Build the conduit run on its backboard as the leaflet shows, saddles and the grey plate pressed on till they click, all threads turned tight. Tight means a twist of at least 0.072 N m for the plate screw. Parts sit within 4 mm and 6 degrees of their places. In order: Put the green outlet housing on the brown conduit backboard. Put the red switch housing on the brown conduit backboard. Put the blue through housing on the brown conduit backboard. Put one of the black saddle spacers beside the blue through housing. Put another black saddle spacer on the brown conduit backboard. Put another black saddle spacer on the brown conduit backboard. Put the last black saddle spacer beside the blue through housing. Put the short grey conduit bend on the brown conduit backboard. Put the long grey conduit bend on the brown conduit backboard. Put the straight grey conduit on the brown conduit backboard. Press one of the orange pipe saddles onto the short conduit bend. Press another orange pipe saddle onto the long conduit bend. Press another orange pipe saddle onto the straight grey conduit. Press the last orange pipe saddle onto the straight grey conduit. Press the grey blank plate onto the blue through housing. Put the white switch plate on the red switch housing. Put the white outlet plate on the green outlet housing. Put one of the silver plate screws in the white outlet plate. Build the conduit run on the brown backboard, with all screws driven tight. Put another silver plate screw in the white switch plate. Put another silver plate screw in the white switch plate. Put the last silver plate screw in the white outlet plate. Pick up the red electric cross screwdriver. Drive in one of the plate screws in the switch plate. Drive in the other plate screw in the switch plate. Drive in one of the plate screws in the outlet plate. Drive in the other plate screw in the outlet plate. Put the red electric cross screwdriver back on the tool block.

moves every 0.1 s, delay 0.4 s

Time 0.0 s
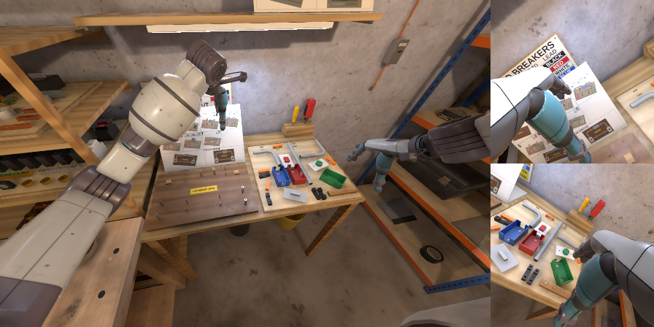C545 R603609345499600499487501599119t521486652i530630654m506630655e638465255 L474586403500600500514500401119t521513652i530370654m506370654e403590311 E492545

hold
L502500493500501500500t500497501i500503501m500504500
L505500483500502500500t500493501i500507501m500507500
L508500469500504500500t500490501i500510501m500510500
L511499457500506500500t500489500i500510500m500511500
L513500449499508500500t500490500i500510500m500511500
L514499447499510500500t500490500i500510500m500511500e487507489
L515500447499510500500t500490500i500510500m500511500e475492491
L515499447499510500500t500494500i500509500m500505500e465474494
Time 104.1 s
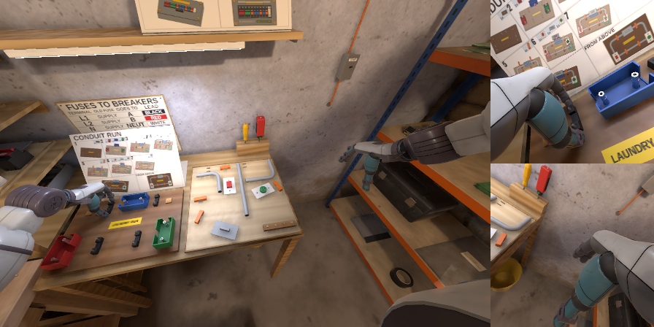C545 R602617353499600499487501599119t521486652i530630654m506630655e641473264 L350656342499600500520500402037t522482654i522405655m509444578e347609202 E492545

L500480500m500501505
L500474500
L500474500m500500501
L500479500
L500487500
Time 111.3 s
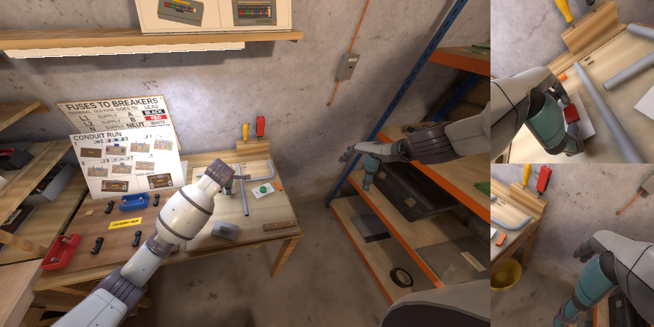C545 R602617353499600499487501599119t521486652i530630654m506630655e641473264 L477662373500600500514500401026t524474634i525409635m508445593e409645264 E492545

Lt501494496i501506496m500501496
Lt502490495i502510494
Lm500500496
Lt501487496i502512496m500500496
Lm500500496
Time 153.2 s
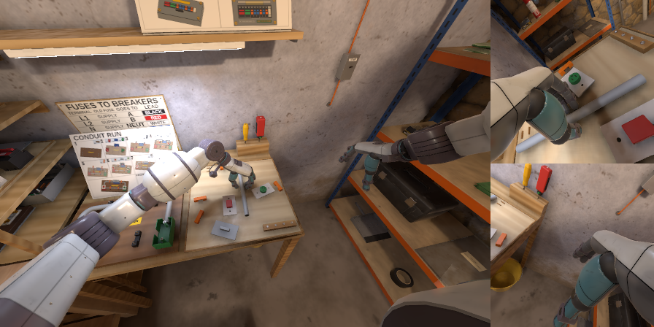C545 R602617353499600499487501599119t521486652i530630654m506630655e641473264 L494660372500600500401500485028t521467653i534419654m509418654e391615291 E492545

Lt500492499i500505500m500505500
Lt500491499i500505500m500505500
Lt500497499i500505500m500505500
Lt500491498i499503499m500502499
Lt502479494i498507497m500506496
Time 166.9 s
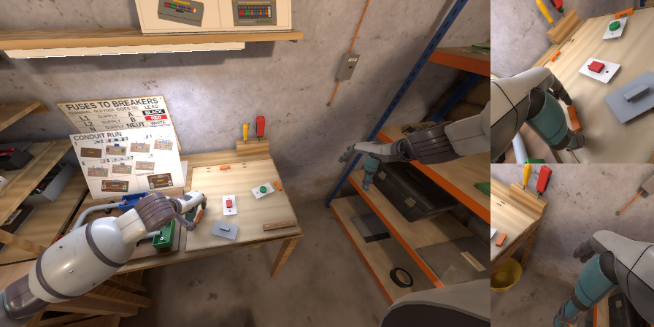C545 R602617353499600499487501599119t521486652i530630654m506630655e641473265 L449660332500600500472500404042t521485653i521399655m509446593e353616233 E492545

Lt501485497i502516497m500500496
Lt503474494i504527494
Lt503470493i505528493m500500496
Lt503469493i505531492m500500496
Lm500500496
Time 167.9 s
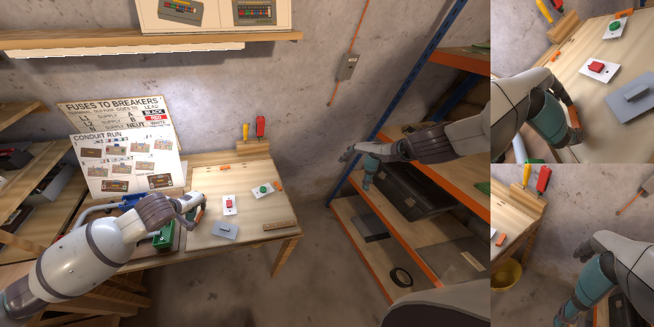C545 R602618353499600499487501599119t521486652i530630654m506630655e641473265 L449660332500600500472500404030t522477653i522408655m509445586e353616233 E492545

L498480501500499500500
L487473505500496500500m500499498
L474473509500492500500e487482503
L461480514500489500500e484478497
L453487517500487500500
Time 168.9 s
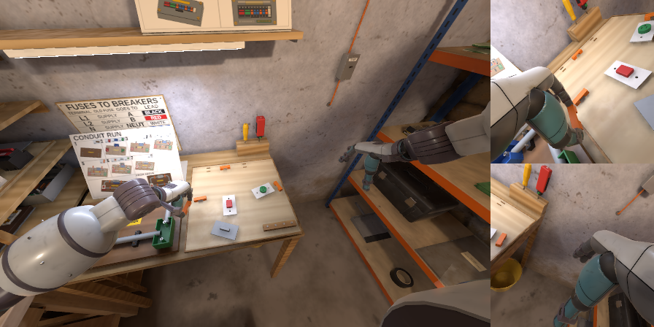C545 R602617353499600499487501599119t521486652i530630654m506630655e641473264 L435647337500600501486501401031t522477653i522408654m509444579e347607233 E492545

L454501517500488500500
L463502513501492500500
L474503508501495501500e495491497
L487502504
hold
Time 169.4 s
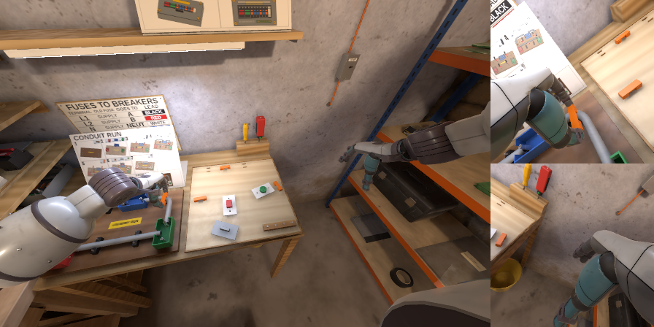C545 R602617353499600499487501599119t521486652i530630654m506630655e641473264 L409646347500600499510500401031t522477653i522408654m509444579e342600228 E492545

hold
hold
hold
hold
L500502500
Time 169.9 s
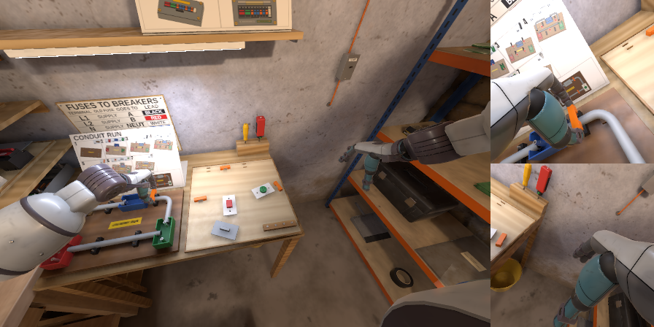C545 R602617353499600499487501599119t521486652i530630654m506630655e641473264 L397647351500600500519500402031t522477653i522408654m509444579e340597227 E492545

L500503500
L500504500500499500500
L500504500
L500505500
L500505501
L500505500
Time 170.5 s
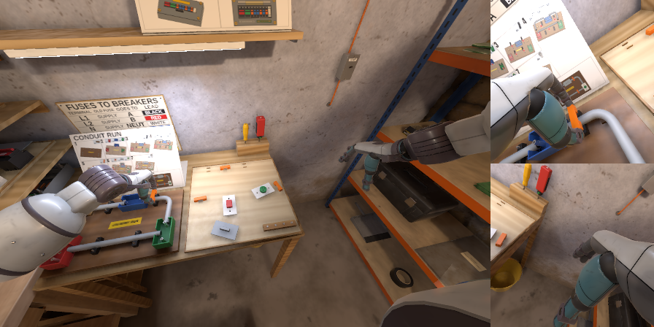C545 R602617353499600499487501599119t521486652i530630654m506630655e641473264 L397648351499600500519500402031t522477653i522408654m509444579e340597227 E492545

L500505500t504469492
L500506500
L500506500
L500506500
L500506501
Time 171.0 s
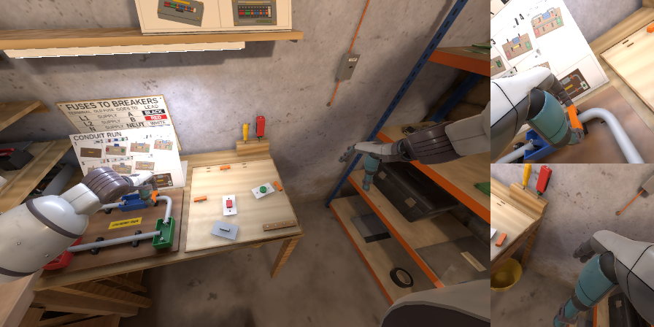C545 R602617353499600499487501599119t521486652i530630654m506630655e641473264 L397650351499600500520500402031t522477653i522408654m509444579e341599227 E492545

L500507501
L500508500
L500510500
L500512500
L499501501500500500500
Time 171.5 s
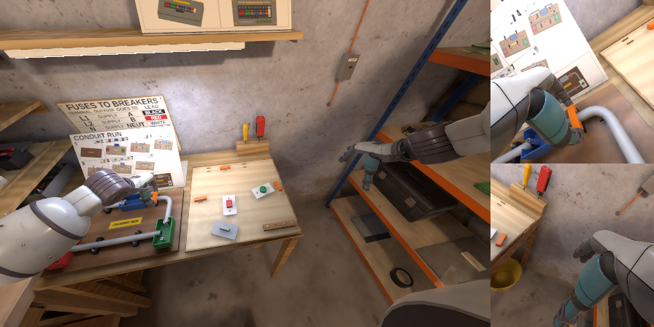C545 R602617353499600499487501599119t521486652i530630654m506630655e641473265 L397652351499600501520501402031t522477653i522408654m509444579e341600227 E492545

L500499501t502469493
hold
hold
hold
R500501500
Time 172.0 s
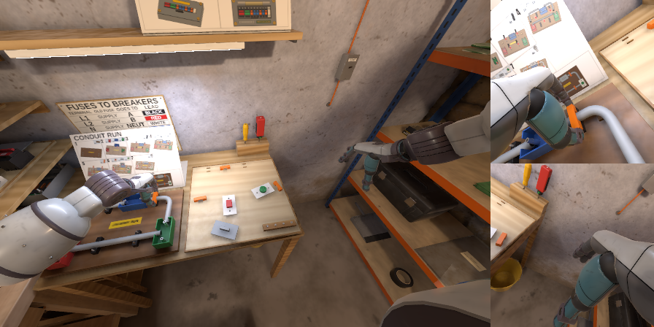C545 R602618353499600499487501599119t521486652i530630654m506630655e641473265 L397653351499600501520501402031t523478653i522408654m509444579e341600226 E492545

L500500501499500500500t502471494i504527494
L500500500t500487498i501512498
Lt500500499i500499500
Lt500501500
hold
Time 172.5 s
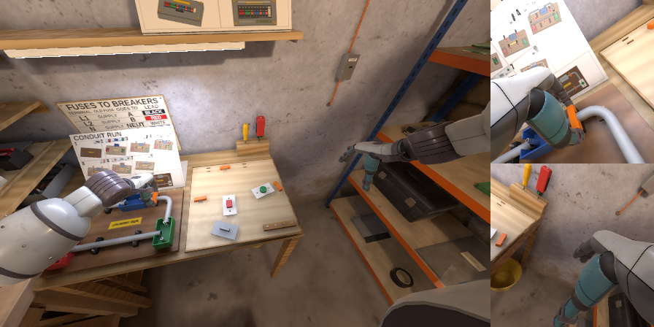C545 R602617353499600499487501599119t521486652i530630654m506630655e641473264 L397653351499600501520501402031t522478653i522409654m509444579e342600226 E492545

Li500499500
Lt500501500i500499500
Lt500505500i500495500m500501502
Lt500507500i500492500m500501507
Lt500505500i500494500m500500507
Lt500501500m500500508
Lm500500507
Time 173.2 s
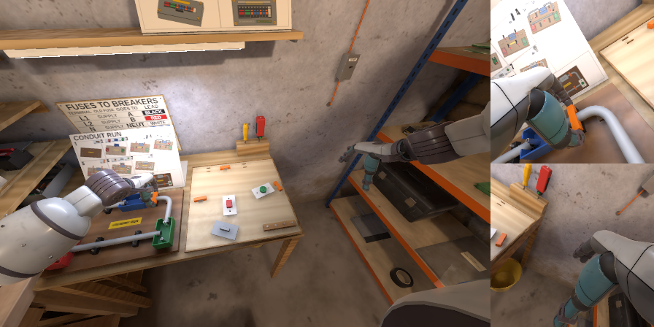C545 R602617353499600499487501599119t521486652i530630654m506630655e641473264 L397653351499600500520500402036t522481653i522405654m509444579e342600226 E492545

Lt499499500m500500506
L501493500i499500500
L502483500500501500500
L506478501500506500500
L512482501500511500500
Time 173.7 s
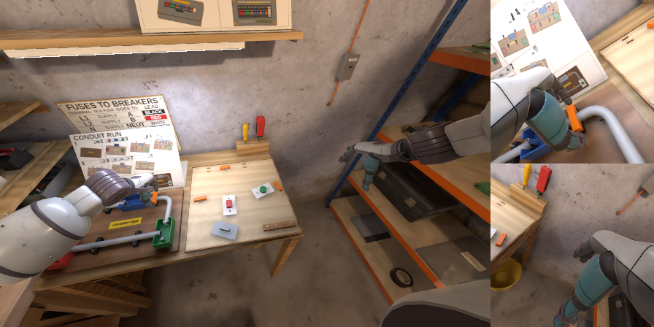C545 R602617353499600499487501599119t521486652i530630654m506630655e641473264 L397653351499600500520500402043t522486653i522399654m509446590e342600226 E492545

L517489501500516500500
L519492501500518500500
L520494502500519499500
L520496502500520499500
L520497502500520499500
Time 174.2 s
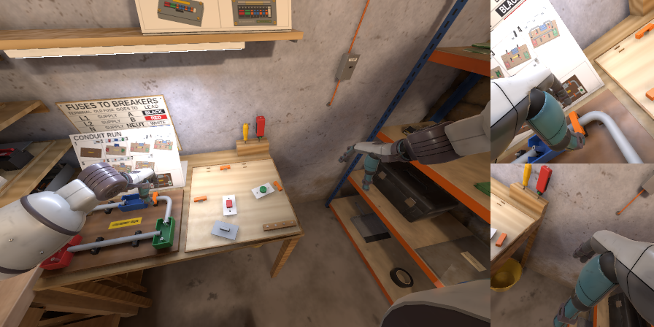C545 R602618353499600499487501599119t521486652i530630654m506630655e641473265 L401645351499600500510500400043t521486653i521399654m509445592e340597228 E492545

L521499501499520499500
L521499502500520499500
L521499502500520499500
L521499502500520499500
L521499501500519500500
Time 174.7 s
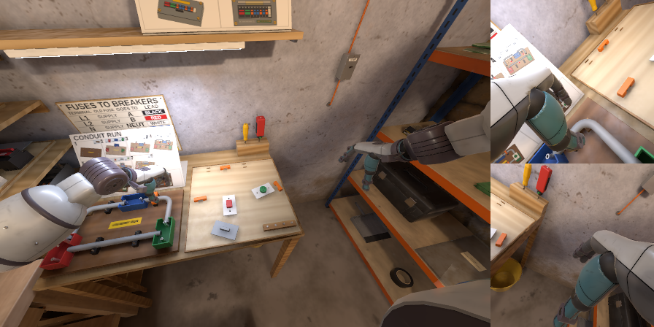C545 R602617353500600499487501599119t521486652i530630654m506630655e641473264 L411643352499600501476500403043t521486653i521399654m509445592e340595231 E492545

L521500501500519500500
L521500501499520499500
L522500502499520499500
L521501502499520499500
L521502502500519500500
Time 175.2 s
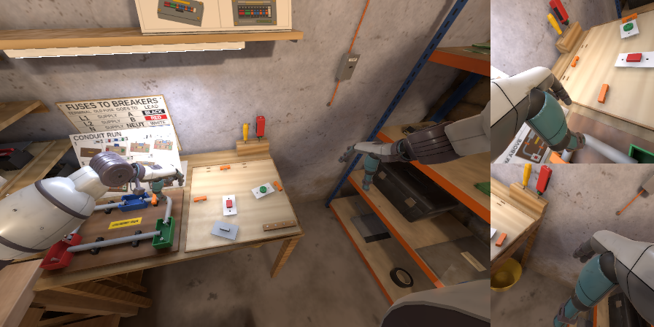C545 R602617353500600499487501599119t521486652i530630654m506630655e641473264 L422642352499600501444500417043t521486653i521399654m509445592e342596237 E492545

L521502502500519500500
L521502501500520500500
L521502501499520499500
L521504501499519500500
L520505502499518500500
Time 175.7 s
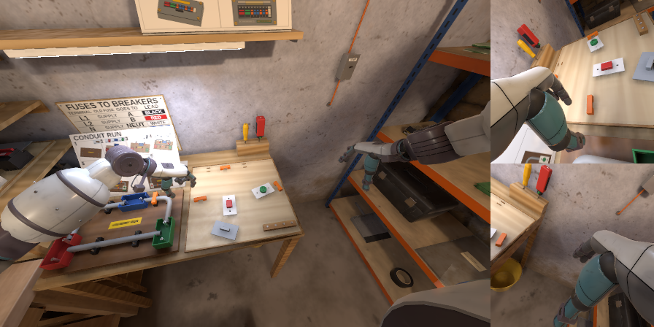C545 R602618353500600499487501599119t521486652i530630654m506630655e641473264 L432643353499600501419500441043t521486653i521399654m509445592e346599247 E492545

L518508502500515500500
L515512501500511500500
L510510500500506500500
hold
L500501500
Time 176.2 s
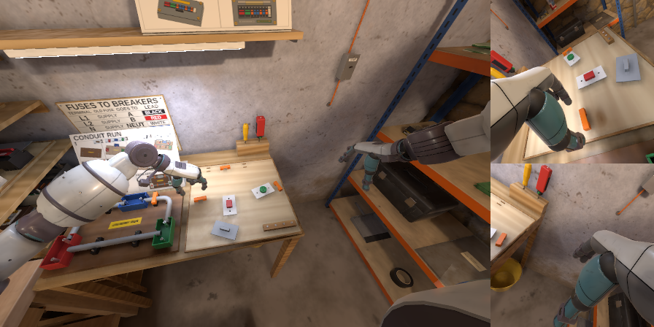C545 R602617353500600499487501599119t521486652i530630654m506630655e641473264 L443645354500600500404500471043t521486653i521399654m509445592e353603258 E492545

hold
hold
L500507500
L500515500500501500500e500502498
L500522499
L499521500
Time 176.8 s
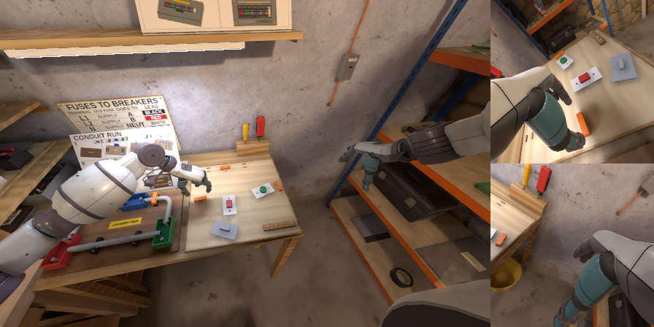C545 R602617353499600499487501599119t521486652i530630654m506630655e641473264 L446648354499600500402500478043t521486653i521399654m509445592e356606261 E492545

L499520500
L500515500
L501509499
hold
hold
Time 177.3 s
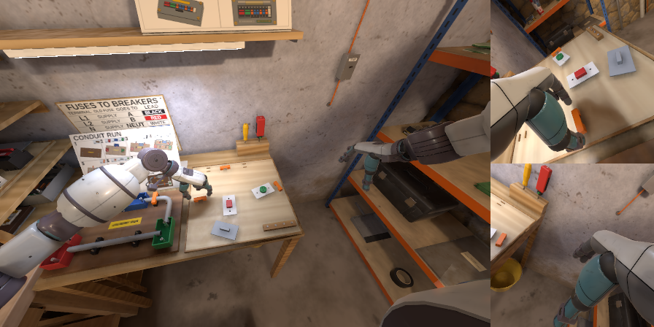C545 R602617353499600499487501599119t521486652i530630654m506630655e641473264 L446655354499600500402500479043t521486653i521399654m509445592e357607260 E492545

Lt501499500
hold
Lt501496500i500504500
Lt501493500i501507500
Lt501489500i501510500
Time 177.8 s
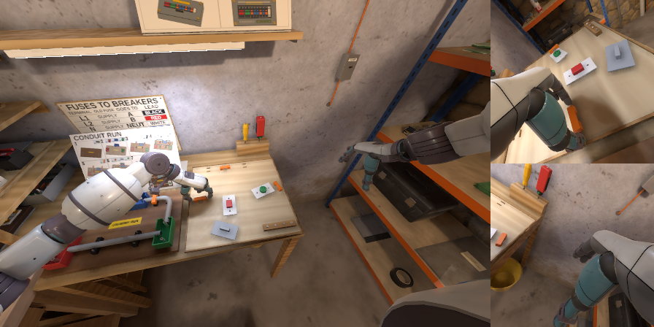C545 R602618353499600499487501599119t521486652i530630654m506630655e641473265 L446659354499600500402499479043t520486653i521399654m509445592e358609260 E492545

Lt501488500i501511500
Lt500489500i500504500
Lt500496500i500505500
Lt501485498i502516497m500501497
Lt502474494i504527493m500501496
Lt503471493i505529492
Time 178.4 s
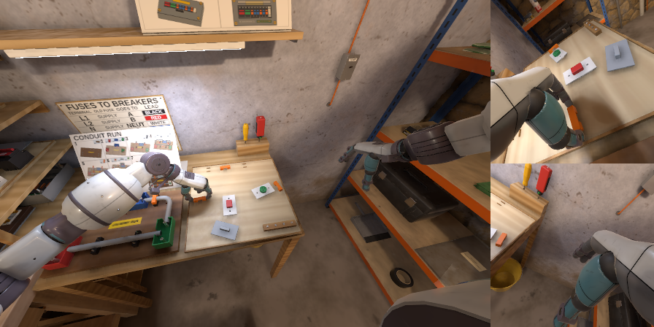C545 R602618353499600499487501599119t521486652i530630654m506630655e641473264 L446659354499600500402499479033t521480653i522407655m509445592e358609260 E492545

Lt503469493i505531492m500500496
Lm500500496
Lm500500496
Lm500500496
L499499500
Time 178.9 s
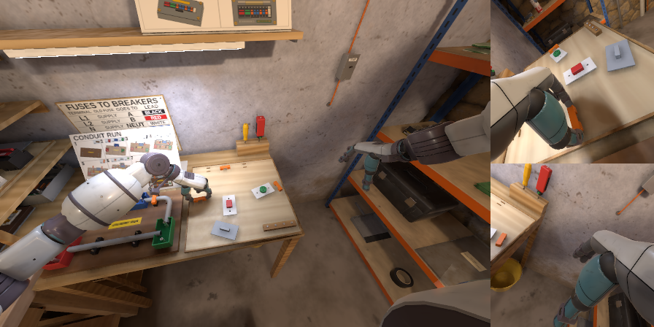C545 R602617353499600499487501599119t521486652i530630654m506630655e641473264 L446659354499600500402500479030t521478653i522409654m509446589e358609259 E492545

L499489500m500500496
L498478500500499500500
L492468500500496499500
L483467498500491499500t503468493m500499498
L471473496500486500500
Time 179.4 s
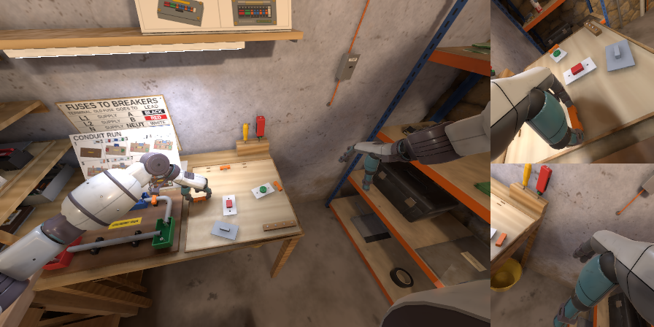C545 R602617353499600499487501599119t521486652i530630654m506630655e641473264 L446659354499600500402499479030t521479653i522409654m509446583e358609259 E492545

L463483495500482500500
L459491494499480500500
L457494494500479500500
L457497494500479500500
L457499495500479500500
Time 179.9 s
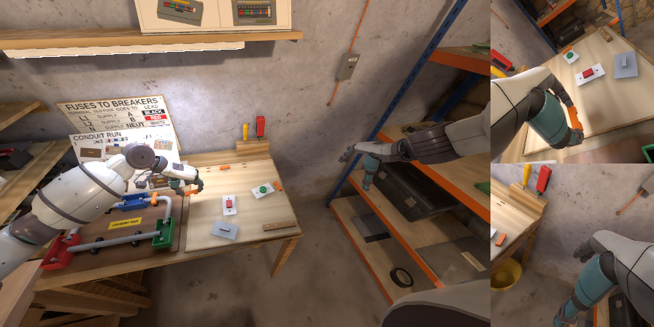C545 R602617353499600499487501599119t521486652i530630654m506630655e641473264 L437645353500600501406500465031t521479653i522409654m509445579e351603256 E492545

L458500494500480500500e482476468
L457500494500480500500
L456500494500479500500
L457502494500479500500
L457500494501479501500
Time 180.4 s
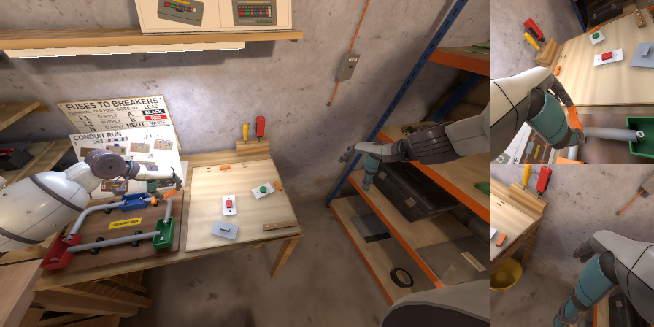C545 R602617353499600499487501599119t521486652i530630654m506630655e641474264 L416643350500600500425500434031t521479653i522409654m509445579e341593239 E492545

L457500494500479501500
L457500495500479501500
L457501495500480500500
L457501494500480500500
L456500494500479501500
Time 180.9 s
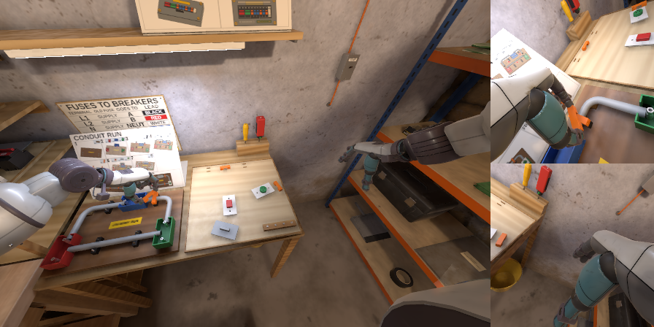C545 R602618353499600499487501599119t521486652i530630654m506630655e641474264 L394643347500600500454500411031t521479653i522409654m509445579e333581224 E492545

L457501494500479501500
L457501494500480501500
L456503494500480501500
L457505494500482501500t504468493m500499500
L464509495500487501500
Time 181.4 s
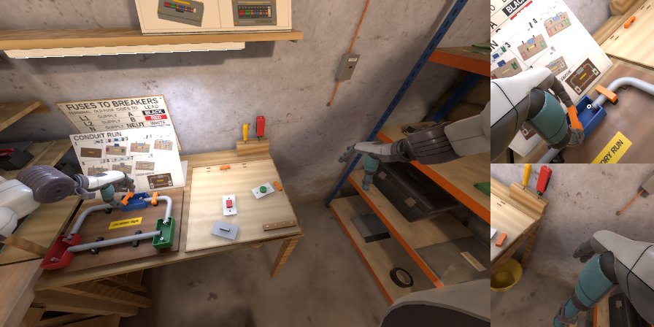C545 R602618353499600499487501599119t521486652i530630654m506630655e641474264 L373643345500600500488500401031t521479653i522409654m509445579e329569214 E492545

R500500500 L474510497501493501500
L487508498
L495503500
L500500500500500500500
hold
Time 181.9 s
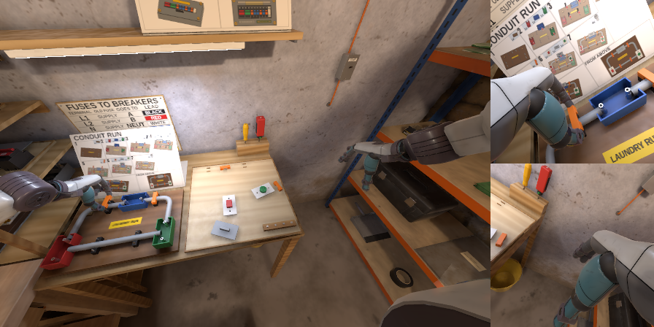C545 R602618353499600499487501599119t521486652i530630654m506630655e641474265 L352645342500600500517500402031t522479653i522409654m509444579e328560209 E492545

hold
L500501501
L500503502499500501500
L500505502
L501506502
L500506501
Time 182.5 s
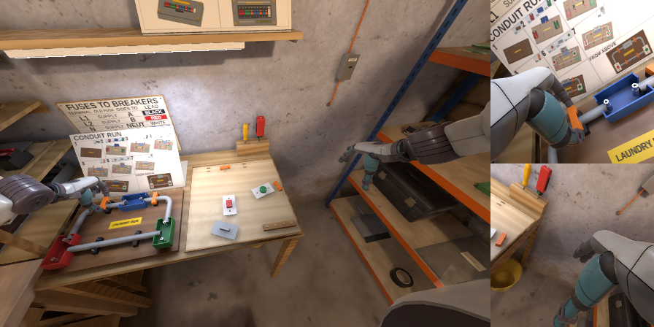C545 R602618353499600499487501599119t521486652i530630654m506630655e641474265 L350647342500600501518501402031t522479653i522409654m509444579e328560209 E492545

L500506500
L500505499
L500505499
L500506500
L500507500
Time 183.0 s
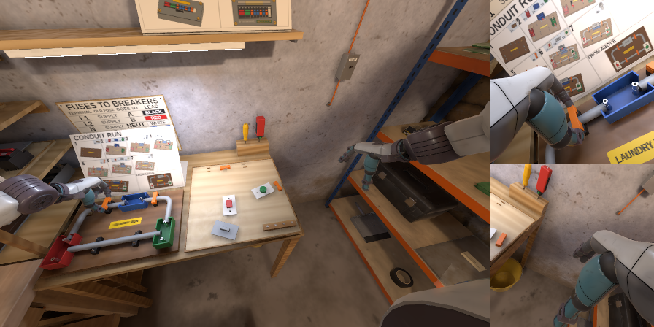C545 R602618353499600499487501599119t521486652i530630654m506630655e641474264 L350649343499600500518500402031t522479653i522409654m509444579e328563209 E492545

L500506500
L500507500
L500509500
L500511500
L500512500
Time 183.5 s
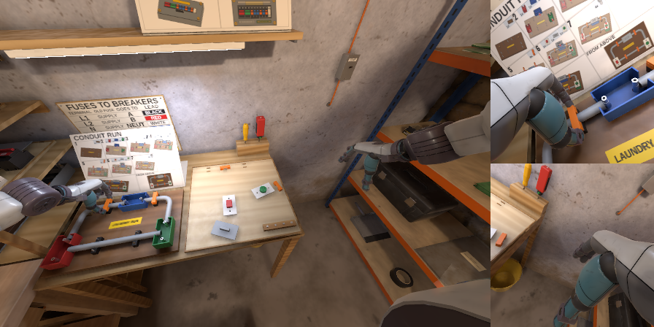C545 R602618353499600499487501599119t521486652i530630654m506630655e641474265 L350652343499600500518500402031t522479653i522409654m509444579e328564210 E492545

hold
L499501501
R499500502
L500502501t502468493
hold
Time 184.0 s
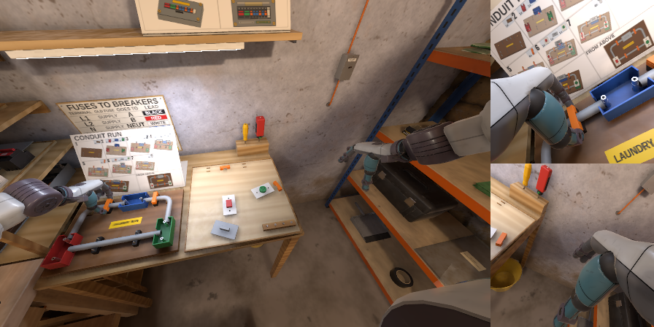C545 R602618353499600499487501599119t521486652i530630654m506630655e641474265 L350653343499600500518500402031t522479653i522409654m509444579e328565210 E492545

hold
hold
L500500500
hold
L500501501
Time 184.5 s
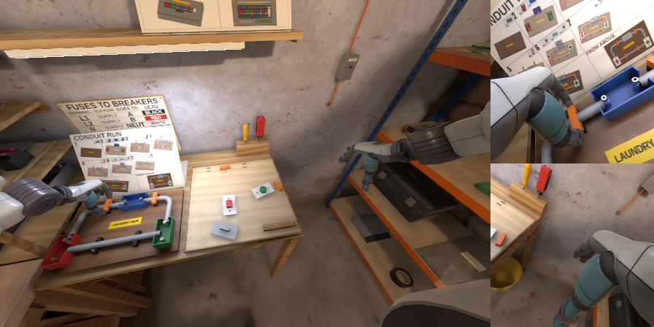C545 R602618353499600499487501599119t521486652i530630654m506630655e641474265 L350652343499600500518500402032t522479653i522410654m509444579e328565210 E492545

hold
hold
Lt501482497i502517497
Lt500498500i500502500
Lt500501500i500499500
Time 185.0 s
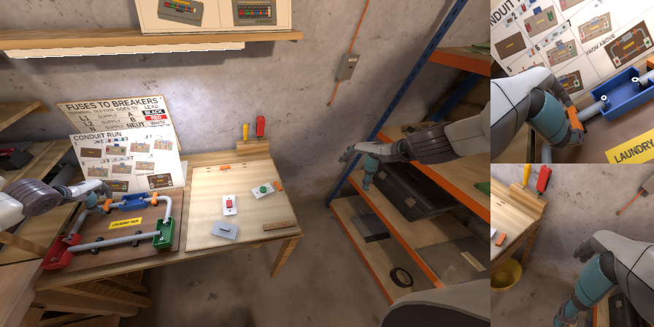C545 R602618353499600499487501599119t521486652i530630654m506630655e641474265 L350652343499600500519500402032t522479653i522410654m509444579e328564210 E492545

hold
Lt500500499i500499500
Lt500500499i500499500
Lt500503500i500496500
Lt500506500i499491500m500501506
Lm500500507
Lt500501500m500500507
Li500499500m500500507
Lm500501506
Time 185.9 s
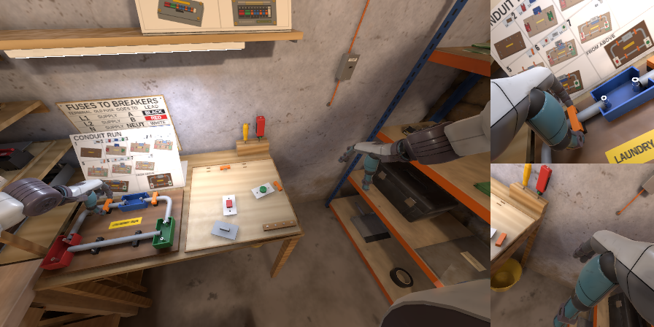C545 R602618353499600499487501599119t521486652i530630654m506630655e641474265 L350652343499600500518500402038t521484653i522405655m509444579e329565210 E492545

L501495500t500499500m500501505
L502485500500501500500
L512478503500503500500m500500502
L529478510500508500500
L546484516500513500500
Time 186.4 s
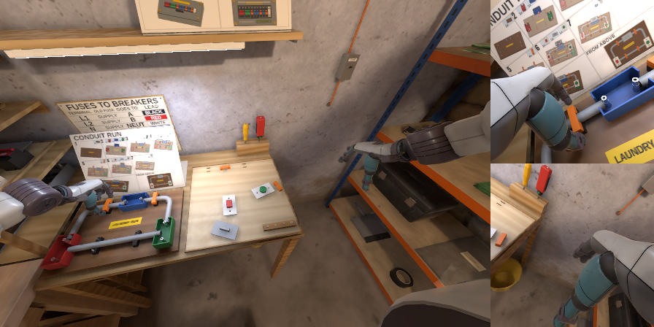C545 R602618353499600499487501599119t521486652i530630654m506630655e641474265 L350652343499600500518500402043t521486653i521399655m509445591e329565210 E492545

L555490519500517500500
L557496520500520500500
L558498520500521499500
L557499520500521499500
L557500519500521499500
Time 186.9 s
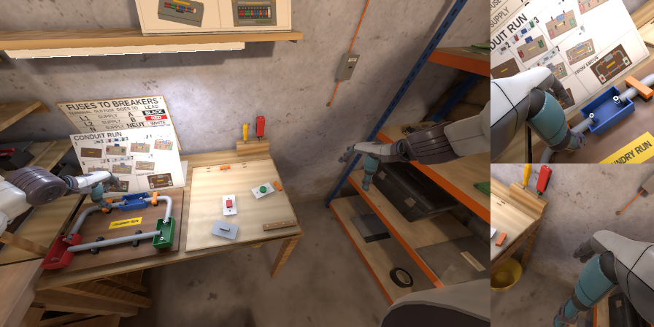C545 R602618353500600499487501599119t521486652i530630654m506630655e641474265 L363643347499600500505500400043t521486653i521399655m509446593e329567212 E492545

L557501520500521500500
L558500521500520500500
L557500523500520499500
L556500524500521499500
L555500525500521499500e525520548
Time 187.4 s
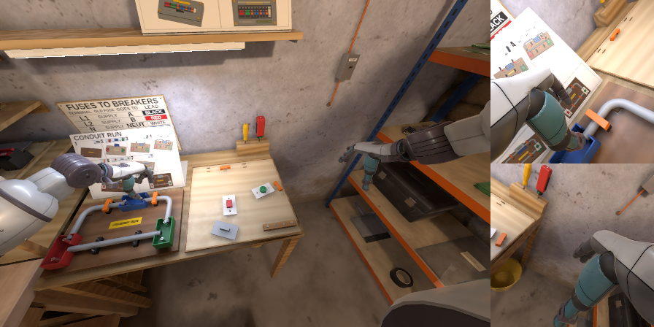C545 R602618353500600499487501599119t521486652i530630654m506630655e641474265 L392642357499600500469500405043t521486653i521399655m509446593e335585227 E492545

L555500526500521500500
L554500528500520500500
L553500530500520500500
L551500532500520499500
L550500534500521499500
